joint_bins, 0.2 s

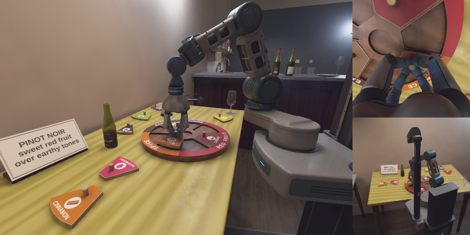R joints 63 -80 16 113 0 50 -39, 473 -49 65, 1 0 -100, 57 82 1, 7, tips 0 -12 156, 14 0 156, 0 14 156, -12 0 157. Torso joints 579. Base. Camera 373 599 342, 14 -94 -31, -99 -15 0

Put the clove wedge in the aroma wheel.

130 128 129 130 126 123 128 0 128 128 128 128 128 128 128 128 128 128 128 128 128 128 128 128
